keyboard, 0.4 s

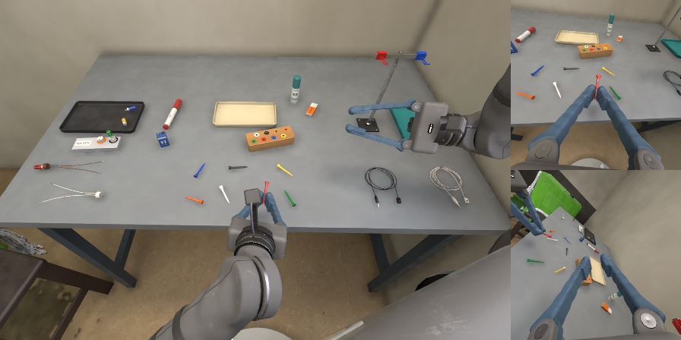R 211 389 431, -95 11 29, 8 -80 59, 20. L 19 515 308, 12 50 86, 99 4 -16, 3. Camera 588, 0 80 61, 100 0 0

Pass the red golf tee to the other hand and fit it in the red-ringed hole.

R> a39 f7 w6 i12 q16 l9 L> d27 r37 w39 i11 e12 j2 x3
